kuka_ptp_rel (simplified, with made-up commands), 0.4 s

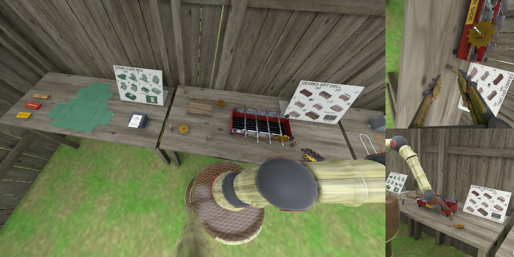R joints 99 9 63 76 71 50 -61, 137 -581 112, 69 -25 -68, 70 2 71, 44. Torso joints 265. Base. Camera 34 174 918, 46 -8 -88, -18 -98 0

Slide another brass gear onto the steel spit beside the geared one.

PTP_REL {A1 -6.23, A2 7.96, A3 -11.98, A4 -3.11, A5 -22.50, A6 -7.90, A7 23.18}
